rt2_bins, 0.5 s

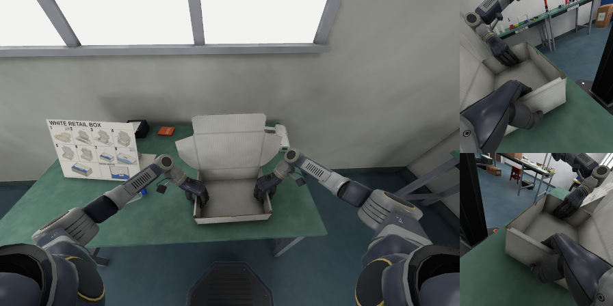R 413 -157 788, -30 0 -95, -16 99 5, 6, tips 17 38 123, 21 58 124, 5 59 124, -13 56 121, -30 59 109. L 389 143 791, -33 -4 -94, 1 100 -5, 8, tips 15 -38 123, 21 -61 124, 4 -62 124, -12 -60 121, -29 -62 109. Base. Head 0 48. Camera 102 2 1451, 67 0 -74, 0 -100 0

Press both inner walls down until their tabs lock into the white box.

0 136 135 146 124 109 141 255 128 128 128 128 128 128 128 128 128 128 128 128 128 128 128 133 122 135 133 117 117 255 128 127 128 128 128 128 128 128 128 128 128 128 128 128 128 128 128 128 128 128
